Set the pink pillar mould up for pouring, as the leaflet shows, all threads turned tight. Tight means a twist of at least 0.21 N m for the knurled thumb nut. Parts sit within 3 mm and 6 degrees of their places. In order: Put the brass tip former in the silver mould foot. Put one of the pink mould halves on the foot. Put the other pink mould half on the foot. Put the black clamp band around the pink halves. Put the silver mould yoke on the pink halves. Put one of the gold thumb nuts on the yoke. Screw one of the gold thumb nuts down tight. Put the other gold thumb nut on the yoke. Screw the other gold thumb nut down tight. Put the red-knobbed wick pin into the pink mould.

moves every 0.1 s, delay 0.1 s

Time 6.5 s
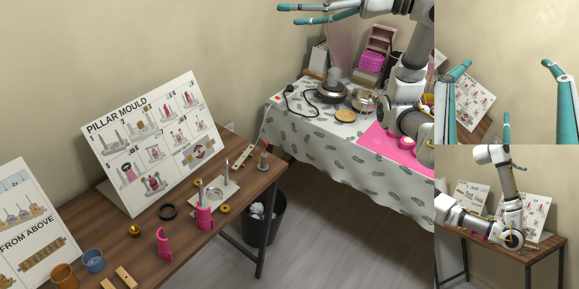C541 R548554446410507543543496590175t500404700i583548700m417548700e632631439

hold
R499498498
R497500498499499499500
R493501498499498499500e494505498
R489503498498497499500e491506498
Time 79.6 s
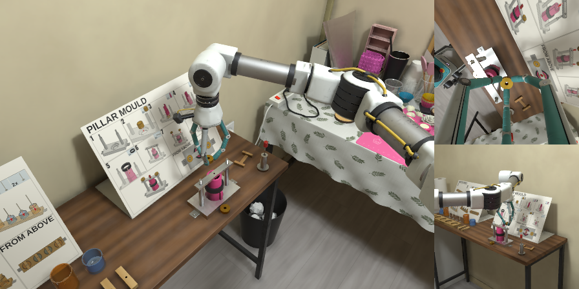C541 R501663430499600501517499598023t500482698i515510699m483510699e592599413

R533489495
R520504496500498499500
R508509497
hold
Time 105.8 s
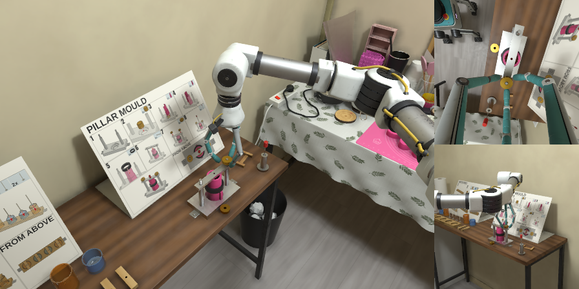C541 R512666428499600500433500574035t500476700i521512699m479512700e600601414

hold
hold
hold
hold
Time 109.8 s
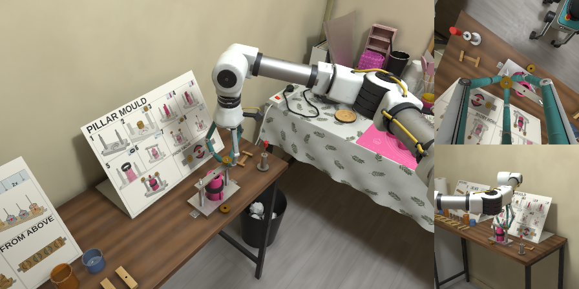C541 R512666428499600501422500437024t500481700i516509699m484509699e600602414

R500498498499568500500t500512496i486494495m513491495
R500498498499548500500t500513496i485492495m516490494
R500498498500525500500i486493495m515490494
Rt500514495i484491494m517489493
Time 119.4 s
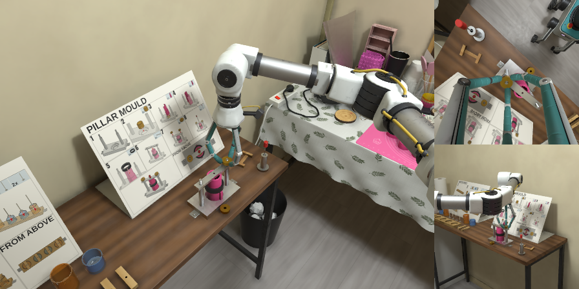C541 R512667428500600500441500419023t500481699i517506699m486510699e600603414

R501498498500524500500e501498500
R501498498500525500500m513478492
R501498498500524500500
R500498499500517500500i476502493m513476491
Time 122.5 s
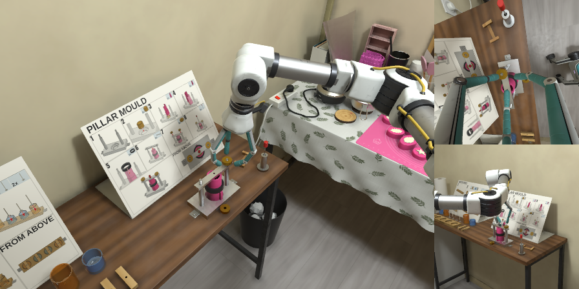C541 R512661422485598515523518404042t500473699i524513699m477514700e611600414

R501500487512445494500
R501500488512445492500
R501500489511445492500
R501500489511445491500
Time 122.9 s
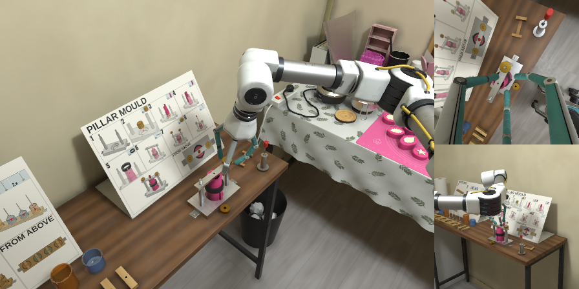C541 R512661419482597518578525442042t500473699i524513699m477514700e613599414

R501500489510445490500
R501500488511445490500
R501501488510445490500e502497500
R500501489510445490500
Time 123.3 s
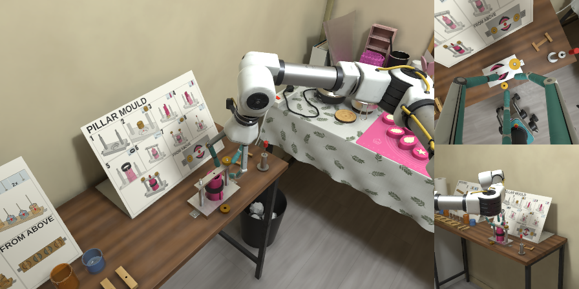C541 R512662415482597518598518505042t500473699i524513699m477514700e613599414

R501501489510445490500
R500502489510445490500
R500504489509445489500
R500504489509445489500
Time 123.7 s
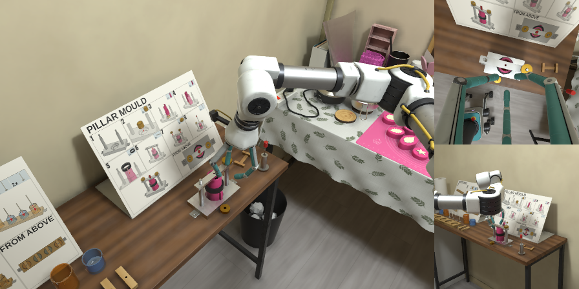C541 R512663412482597518576502565042t500473699i524513699m477514700e612599414

R501505489509445489500
R501506489509444490500
R501508489508444491500
R500511489508444491500e502499500
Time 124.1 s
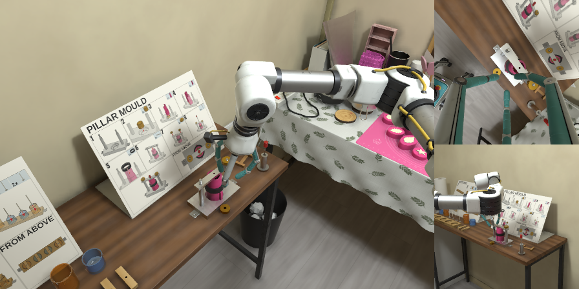C541 R512665408483597516519487597042t500473699i524513699m477514700e611599414

R500514489508445491500
R501517489509446492500
R501522489508450493500
R501526491508456494500
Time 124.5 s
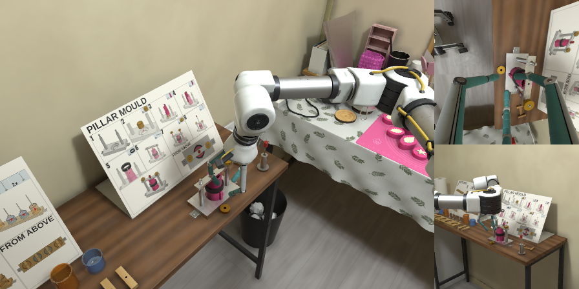C541 R512671405483597515456479587042t500473699i524513699m477514700e611600414

R501529493506468496500
R501529494504479497500
R500521497502489499500
R500510498
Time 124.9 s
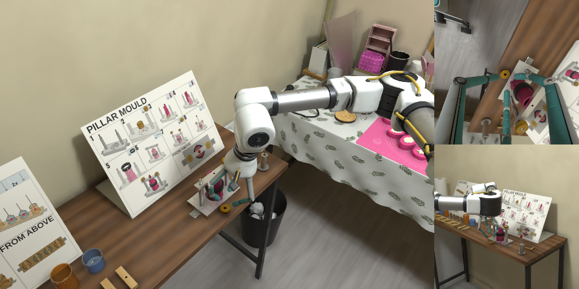C541 R512681403483597515430477568042t500473699i524513699m477514700e610602414

hold
hold
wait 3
R500503500496500495500t500499500i501501500m499500499
R499508500492500490500
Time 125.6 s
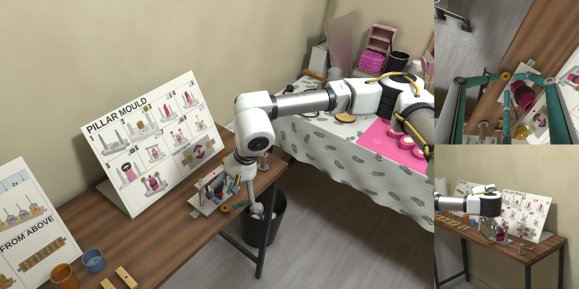C541 R512682403482597515429477567042t500473699i524513699m477514700e610603414

R498514501489500486500t500499500m499500500
R498517500489500486500
R499518500492500490500
R500518499
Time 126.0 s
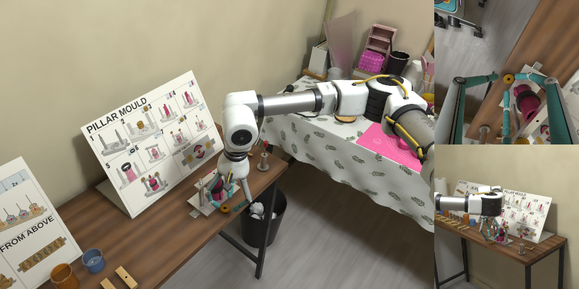C541 R513687403497600503427496569044t500472699i525514699m475514699e601606414

R501517499
R501514498
R501509499
R500504499
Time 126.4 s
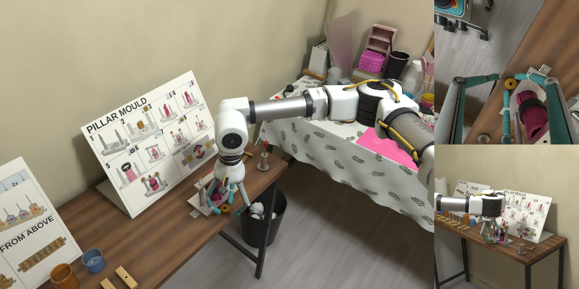C541 R513693403500600501427500569044t500472699i525514699m475514699e600608414

hold
hold
hold
Rt500504500i496498500m504498500
hold
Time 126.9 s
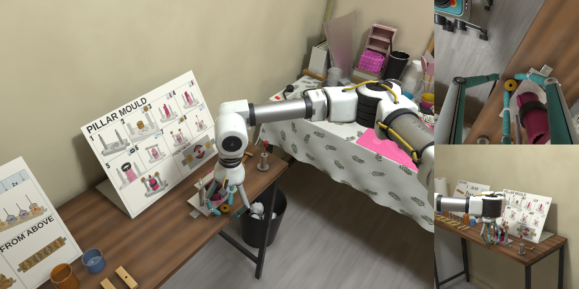C541 R513694403500600501427500569042t500473699i524514699m476514699e600608414

Rt500504500i496498500m504498500
Rt500503499i496498499m504497499
Rt500507498i491495497m509494497
Rt500501500i498499500m502499500
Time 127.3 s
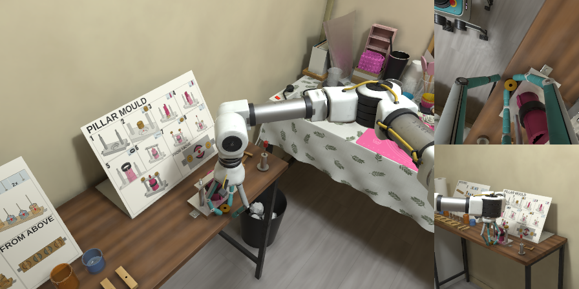C541 R513694403500600501427499569030t500479698i520511699m481510699e600608414

R501498498t500503500i494497499m507497499
R502498497t500496502i501502501m499503501
R504498496t500497501
R505499495i500503501m499504500
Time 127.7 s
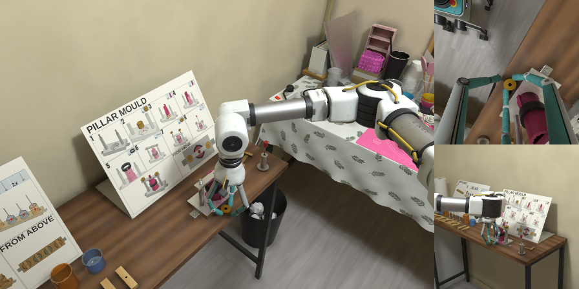C541 R513694403500600501427499569033t500478700i521511699m480511700e600608414

R505499495m500502500
R504499495m500499500
R503499496i499499500m500499500
hold
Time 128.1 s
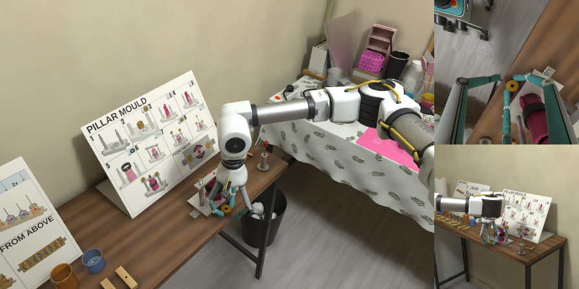C541 R514694402500600501427499569035t500477700i521513700m479512700e602608414

hold
Ri500499499
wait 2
Rt500496500i503502500m497501500
hold
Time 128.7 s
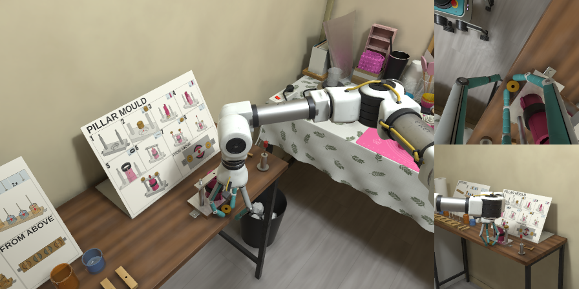C541 R515694402500600501427499569035t500477700i521512699m479512700e602608414

hold
hold
R499498499
R498498500
R497498502
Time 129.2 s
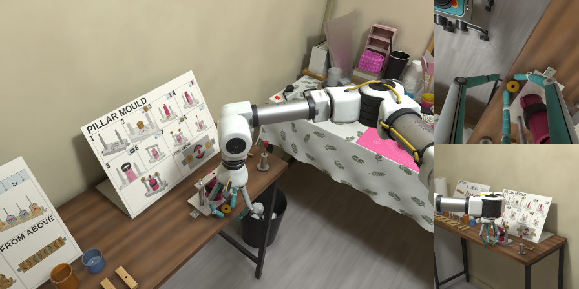C541 R514694402500600501427499569041t500473700i523514699m477513700e601608414

R496499503
R496499503
R496499503
hold
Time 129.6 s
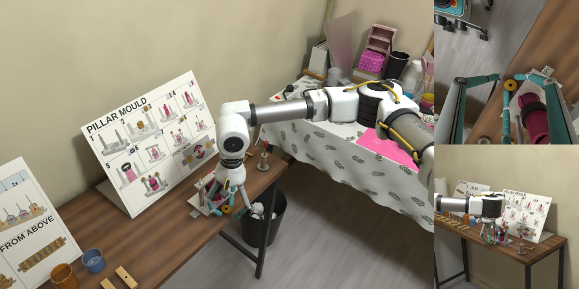C541 R513694403500600501427500569041t500473700i523514699m477513700e600608414

R499498501500500500500
hold
hold
hold
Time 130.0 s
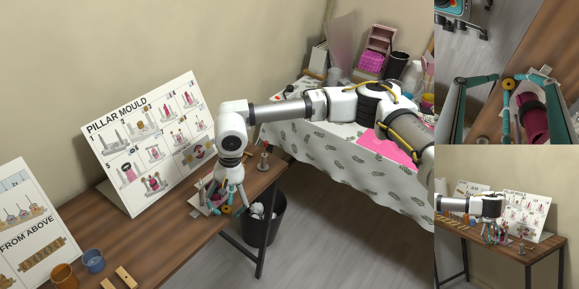C541 R512694404500600500427500569041t500473700i523514699m477513700e600608414

Rt500505500i496497500m505498500
hold
Rt500505500i496498500m505497500
Rt500505500i496498500m505497500
Rt500505500i496498500m501500500
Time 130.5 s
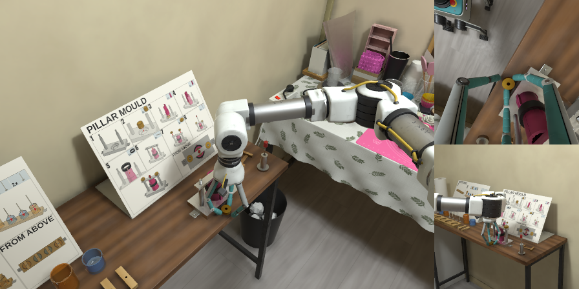C541 R512694404500600500427500569031t500479700i520511700m481511700e600608414

Rt500505500i500501500
Rt500505500i500501500
Rt500505500
Rt500501499i497498499m503498499
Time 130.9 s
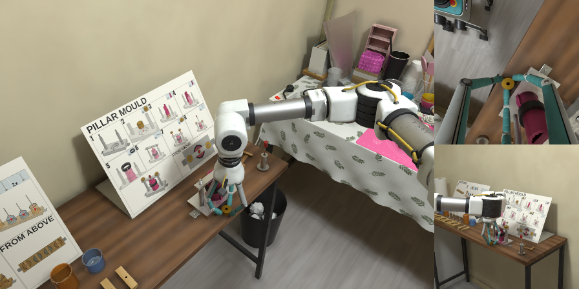C541 R512694404500600500427500569028t500485700i520512700m481511700e600608414

R500499499t500506497i489494496m511493496
Rt500511495i482489493m518488493
Rt500515495i479488493m522487492
R501498498i480489493m521488492
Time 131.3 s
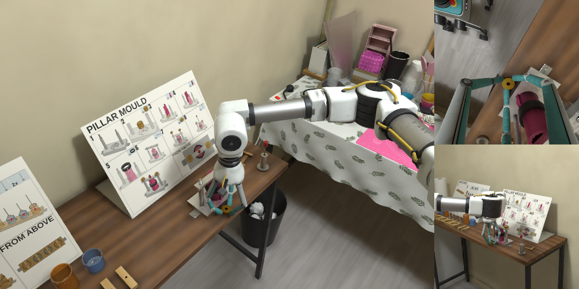C541 R512694404500600500427500569024t500486698i518510699m482510699e600608414

R502498497m521490492
Ri479489492
R503498497
hold
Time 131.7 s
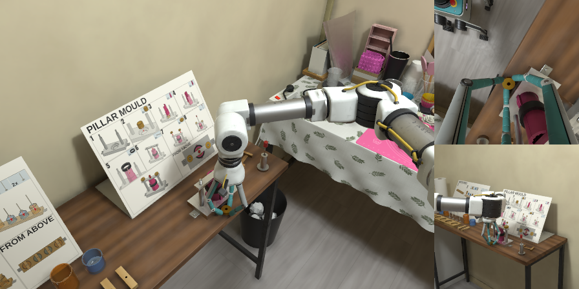C541 R513694403500600500427500569023t500487698i518510699m483509699e600608414

hold
R501499498
hold
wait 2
Rt500507498i489495497m511495497
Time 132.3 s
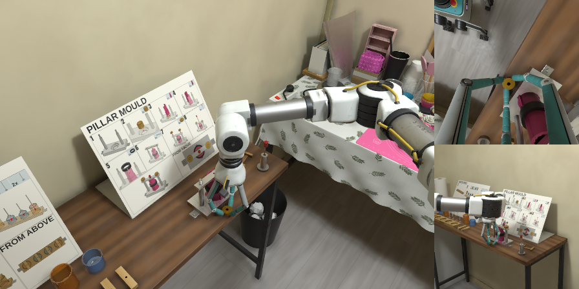C541 R513694403500600500427500569023t500487698i518510699m483510699e601608414

Rt500499500i500500501m500500501
Ri501500500m499500500
Rt500499500i501501500m499500500
Rt500498500i501501499m499501499
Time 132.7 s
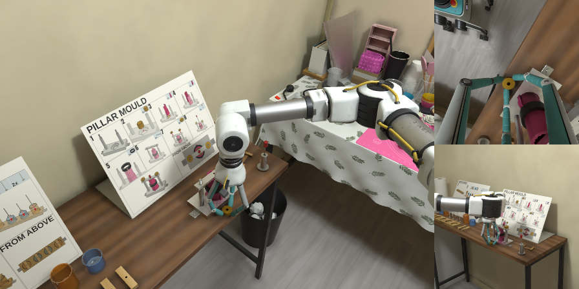C541 R513694403500600501427500569027t500485699i520511700m481511700e601608414

Rt500498500i502501500m498501500
Rt500496500i503502500m497502500
Rt500494500i502501500m498501500
Ri499500500m499500500
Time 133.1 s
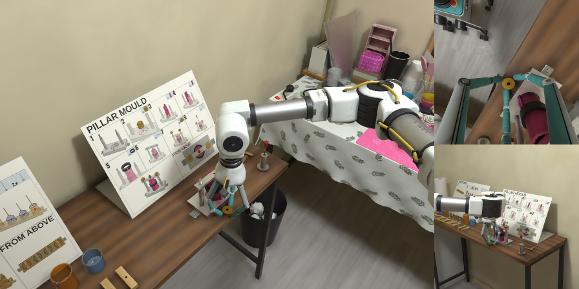C541 R513694403500600500427500569035t500480699i523513700m478512700e601608414

Rt500496501m501500500
R500498499
R499498500
R498498501
R497499501
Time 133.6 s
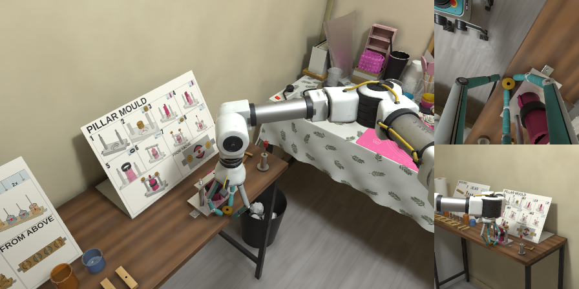C541 R513694403500600500427500569036t500476700i521512699m479512700e600608414

hold
hold
R500498499
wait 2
Rt500505500i496497500m505497500
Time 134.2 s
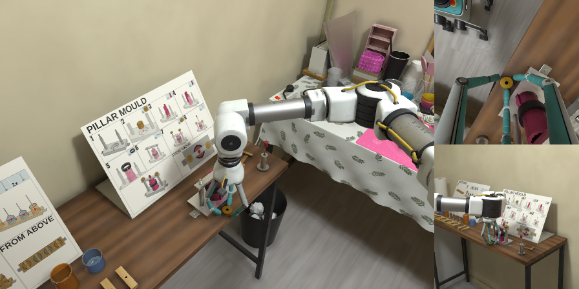C541 R512694404500600500427500569036t500476700i521512699m479512700e600608414

hold
Rt500505500i496498500m505497500
Rt500501500i495498500m505497500
Rt500503499i497498499m504498499
Rt500509497i490494496m511494496
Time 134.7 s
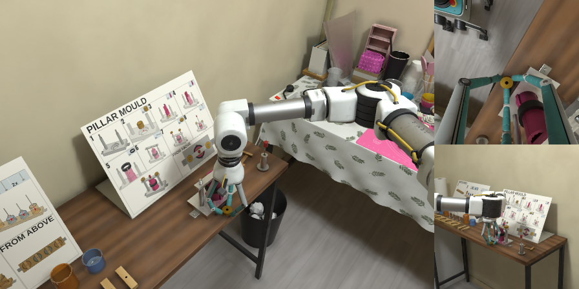C541 R512694404500600500427500569026t500480700i517510700m484510700e600608414

Rt500515495i483490493m518489492
Rt500517494i480488492m520488491
R501492499t500516495e502494501
R501481498
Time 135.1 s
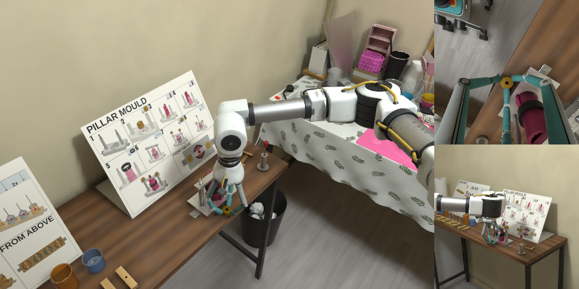C541 R512694404500600500427500569023t500482699i517509699m485509699e600608414

R500466499i480489492
R499453499500499500500t500515495
R496444500500498500500
R493439500500497500500
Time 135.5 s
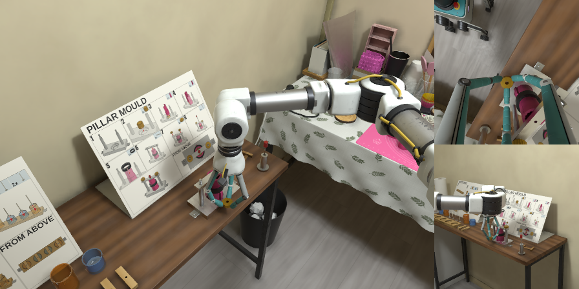C541 R512680404500600500427500568023t500482699i517509699m485509699e600603414

R487440500500494500500
R480444502500491500500
R470456505500486499500
R459472507500482499500
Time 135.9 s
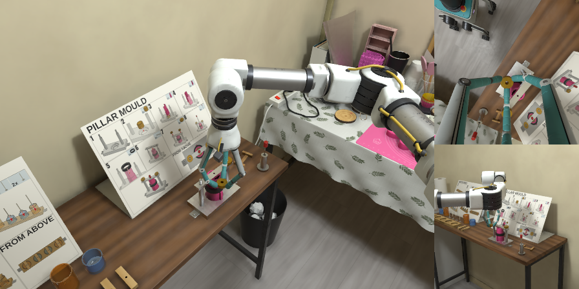C541 R506661405499600500420499561023t500482699i516509699m485509699e594598414

R459489507500482499500
R468503505501486500500
R482507502501492501500
hold
